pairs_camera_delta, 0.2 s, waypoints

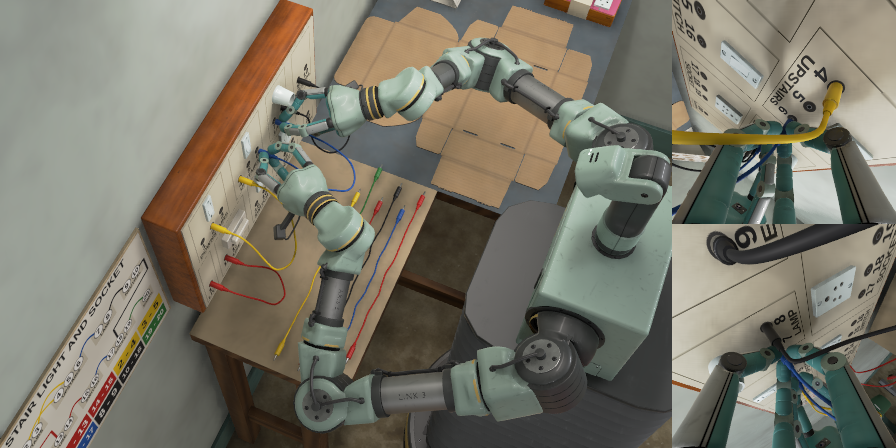R -90 -187 1610, -94 19 27, 21 98 5, 6, tips 0 -11 146, 10 6 146, -10 5 145. L -119 -123 1575, -57 -60 56, -80 28 -52, 6, tips 0 11 145, 10 -6 146, -9 -5 145. Base. Camera 1660, 0 -49 -87

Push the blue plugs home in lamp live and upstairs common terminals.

R: position x=-3 y=-1 z=+1 rotation rx=-0.3 ry=+0.0 rz=-0.3 grip=-6 thumb thumb_x=+0 thumb_y=+16 thumb_z=-9 index index_x=-20 index_y=-11 index_z=-14 middle middle_x=+19 middle_y=-11 middle_z=-13 | L: position x=-2 y=-2 z=+1 rotation rx=-0.1 ry=+0.6 rz=+0.2 grip=+10 thumb thumb_x=+0 thumb_y=-20 thumb_z=-12 index index_x=-26 index_y=+15 index_z=-21 middle middle_x=+24 middle_y=+13 middle_z=-19 | base forward=+0 left=+0 turn_left=+0.0
